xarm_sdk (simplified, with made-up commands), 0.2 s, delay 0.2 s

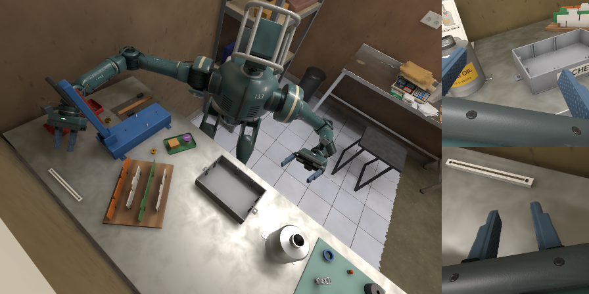R 518 -597 860, 76 8 -64, 10 -99 0, 36. L 382 272 946, 75 -66 -6, -62 -66 -42, 110. Base. Camera 838 -64 1585, -59 3 -81, -21 96 19
right.set_servo_cartesian([517.9, -596.9, 859.9, -179.9, -50.3, 5.8])
right.set_gripper_position(280)
left.set_servo_cartesian([381.7, 271.9, 945.8, -98.3, -64.8, -123.8])
left.set_gripper_position(850)
base.move(0.0, 0.0, 0.0)

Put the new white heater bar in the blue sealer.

right.set_servo_cartesian([601.0, -546.7, 855.2, -180.1, -50.1, 22.8])
right.set_gripper_position(303)
left.set_servo_cartesian([381.8, 271.8, 945.9, -98.3, -64.8, -123.8])
base.move(-0.2, 0.1, 0.0)
